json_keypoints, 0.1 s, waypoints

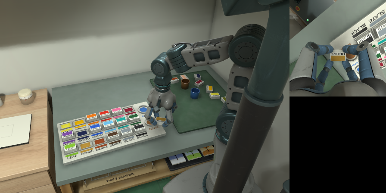R 411 70 69, -1 -1 -100, 99 12 -1, 42, tips 0 -30 157, 31 0 156, 0 31 157, -32 0 157. Base. Camera -250 427 774, 72 -31 -62, -39 -92 0
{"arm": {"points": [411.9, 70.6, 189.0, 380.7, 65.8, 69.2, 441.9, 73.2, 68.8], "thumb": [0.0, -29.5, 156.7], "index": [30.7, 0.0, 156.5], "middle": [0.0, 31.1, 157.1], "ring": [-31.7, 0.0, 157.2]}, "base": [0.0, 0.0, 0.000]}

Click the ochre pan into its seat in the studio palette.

{"arm": {"points": [416.3, 106.6, 188.8, 392.7, 102.2, 68.9, 438.9, 111.2, 68.8], "thumb": [0.0, -18.2, 152.2], "index": [13.7, 0.0, 149.6], "middle": [0.0, 12.9, 149.8], "ring": [-13.1, 0.0, 149.8]}, "base": [0.2, 0.0, 0.000]}
